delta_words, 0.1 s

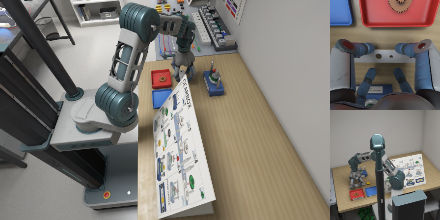R 66 655 733, 0 100 0, 65 0 76, 64, tips 0 -42 158, 41 0 158, 0 41 158, -41 0 157. Base. Camera 1553, -4 80 60, 100 5 0

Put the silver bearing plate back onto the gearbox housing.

R down 7 tipaway 0 open 1i500500500m500501500r500500500 B500500500
